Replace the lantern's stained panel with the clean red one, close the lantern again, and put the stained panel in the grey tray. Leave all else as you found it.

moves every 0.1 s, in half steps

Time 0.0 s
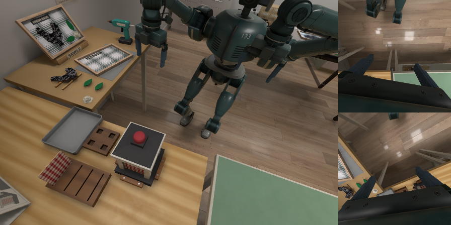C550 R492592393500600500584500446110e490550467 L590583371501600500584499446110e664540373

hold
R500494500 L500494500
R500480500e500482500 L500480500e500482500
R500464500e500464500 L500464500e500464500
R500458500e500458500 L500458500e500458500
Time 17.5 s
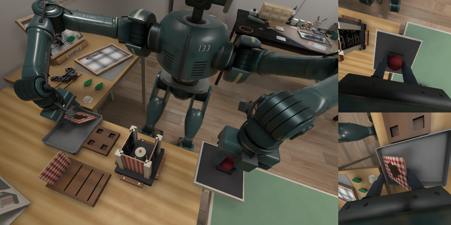C550 R419634346509595530472531409060e401565401 L549597286500600500595500468039e615540323

R493532477
R493530477
R492532479
R492532481
R495528485
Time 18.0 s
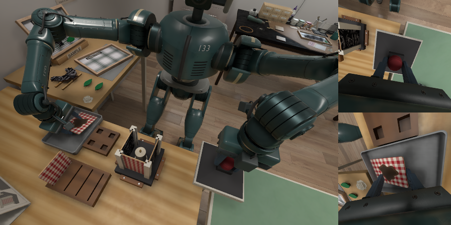C550 R417644339510595530472531409060e403568393 L549597286500600500595500468039e615540323

R497522488
R498512494
R499506498
hold
hold
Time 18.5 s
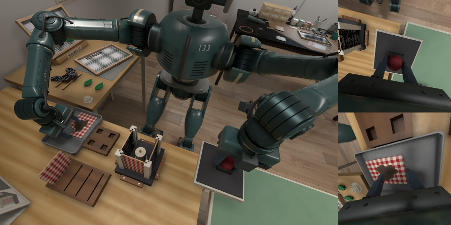C550 R416647337509595529472531409060e403569392 L549597286500600500595500468039e615540323

R499492498
R499476496
R498452494
R499434490500502500468
R502434479499520504500
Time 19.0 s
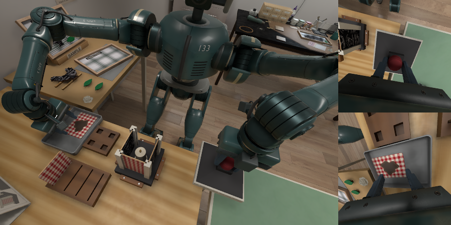C550 R416635335510595529469531410054e403566392 L549597286500600500595500468039e615540323

R503442468497538509500
R507448460495550510500e511470488
R508452456495556510500e514470483
R507456454493558512500e513476481
R507458452493560512500e513480481
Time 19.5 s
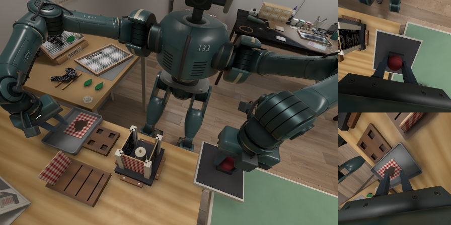C550 R418622323512598518426521436028e407559388 L549597286500600500595500468039e615540323

R508464450493560512500
R507472448493558512500
R507478439493558512500
R508484435493558512500
R509492433493560512500
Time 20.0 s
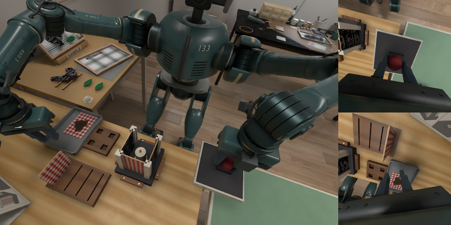C550 R420615307507600507401508486028e412555380 L549597286500600500595500468039e615540323

R508500435495558510500
R508506437495554510500
R508510443495548510500
R506510457494534508500
R504510470497520505500
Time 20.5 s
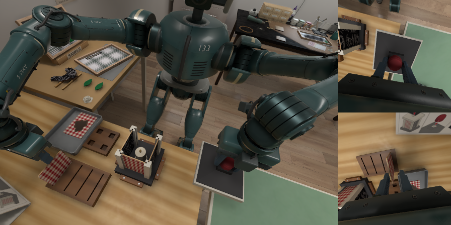C550 R422617292501600500404501528028e422556367 L549597286500600500595500468039e615540323

R502506485499510502500
hold
hold
R498500501
R500502500
R507510502
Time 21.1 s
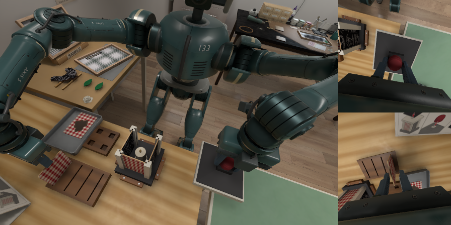C550 R423618291500600500405500531028e423557366 L549597286500600500595500468039e615540323

R514522504500498500500
R511534503e499504498
R504542501500500500486
R502538501
R501532502
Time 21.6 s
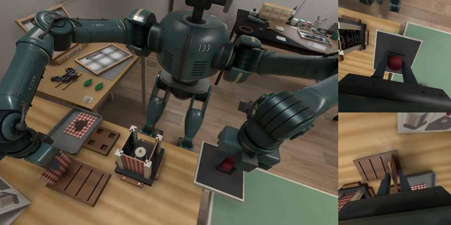C550 R425626291500600500405500531023e423559365 L549597286500600500595500468039e615540323

R500516500
hold
hold
R500500500500500500486
hold
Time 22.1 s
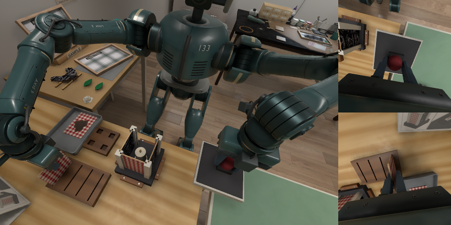C550 R425629291500600500405500531005e422560365 L549597286500600500595500468039e615540323

hold
hold
hold
hold
R500486500
R502472499500498500500
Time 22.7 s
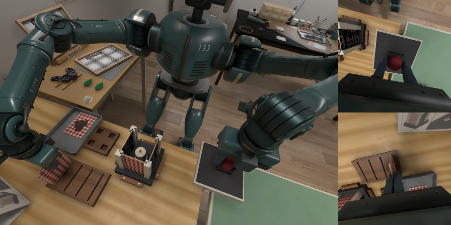C550 R425627291500600500405500530002e422560365 L549597286500600500595500468039e615540323

R507456502500492500500
R516444506500484500500
R537432512499466498500
R550422521500454500500
R557416523500446500500
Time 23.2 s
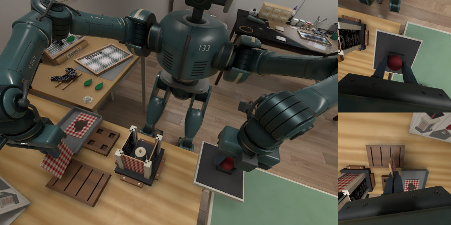C550 R434609295500600499400500502002e422551369 L549597286500600500595500468039e615540323

R559414522501444498500
R559416524502444499500
R564420525502442499500e518460511
R573432528502442499500
R583444532500442500500
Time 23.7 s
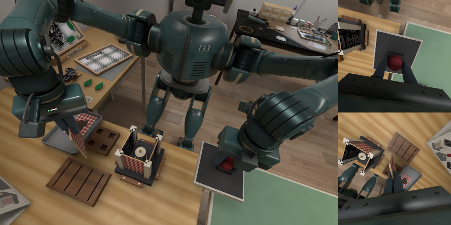C550 R452587302500600500414500448002e426541372 L549597286500600500595500468039e615540323

R589464534499442498500
R594482537499444498500
R597492538500448500500
R599498539502448499500
R592504535501454498500e525488486
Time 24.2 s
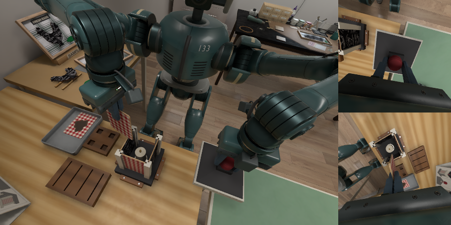C550 R479584313500600500452500412002e430537371 L549597286500600500595500468039e615540323

R580510530499458498500
R557512523500470500500
R533514513500486500500
R514510504501496498500
hold
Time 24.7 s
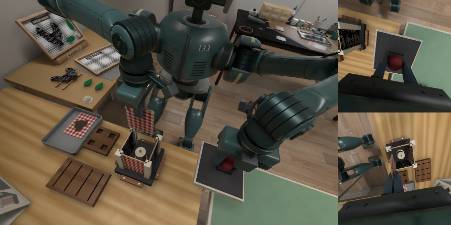C550 R490587317500600501469501405002e434536368 L549597286500600500595500468039e615540323

R500500500500500500500
hold
hold
R505504503
R512510505
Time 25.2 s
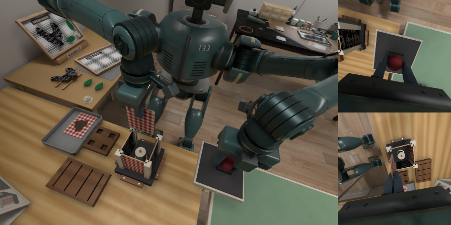C550 R490587317500600500469500405002e434536368 L549597286500600500595500468039e615540323

R516514506
R516516506
R512518505
R507520502
R502520501
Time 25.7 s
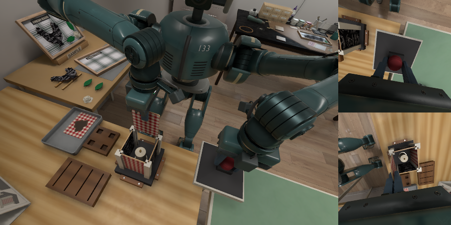C550 R494592318500600500469500405002e435537366 L549597286500600500595500468039e615540323

R500520500
R498520501
R498520501
R500518500
R500516500
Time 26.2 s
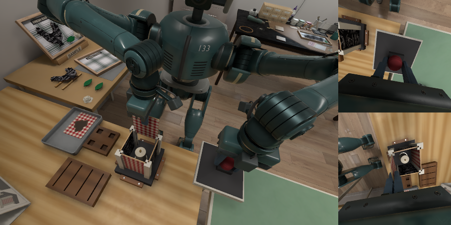C550 R493598318500600500469500405002e435539365 L549597286500600500595500468039e615540323

R500510500
hold
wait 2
R500508500
R500522500
R500540500
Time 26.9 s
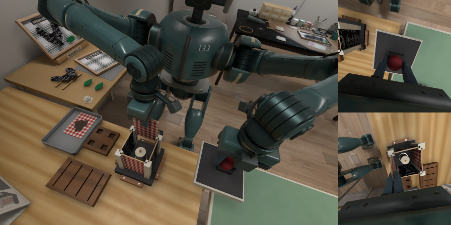C550 R493600318500600500469500405002e434541365 L549597286500600500595500468039e615540323

R500554500
R501560502e499516490
R501560502
R500554500
R500548500
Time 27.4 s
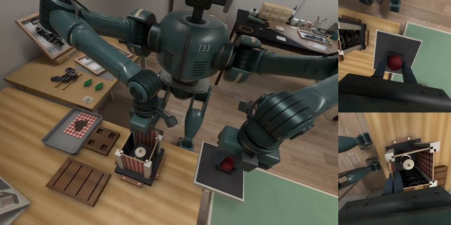C550 R493617318500600500469500405002e434546362 L549597286500600500595500468039e615540323

R500536500
R501526502
R501516502
R500514500
hold
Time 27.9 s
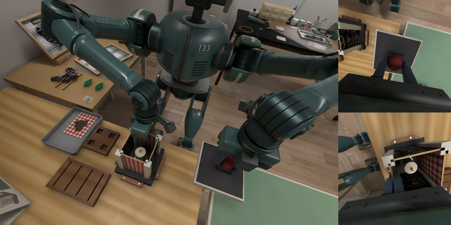C550 R494623318500600500469500405002e434549360 L549597286500600500595500468039e615540323

hold
hold
hold
R498512501500500500514
hold
hold
